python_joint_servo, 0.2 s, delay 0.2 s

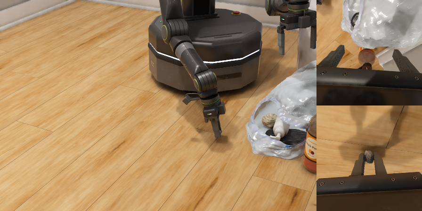R joints 28 2 48 17 -67 -60, 570 -168 37, 13 22 -97, -87 50 0, 20. L joints 54 -8 70 -5 -116 18, 637 76 361, 11 5 -99, -4 100 4, 110. Torso joints 133. Camera 1942 -788 943, -85 24 -47, 28 96 -2
right.servo_j([0.492, 0.038, 0.837, 0.292, -1.169, -1.044])
right.gripper.move(0.020)
left.servo_j([0.936, -0.142, 1.223, -0.080, -2.020, 0.307])
left.gripper.move(0.110)
torso.move(0.133)

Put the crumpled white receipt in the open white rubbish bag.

right.servo_j([0.447, -0.024, 1.130, 0.311, -1.385, -1.056])
right.gripper.move(0.014)
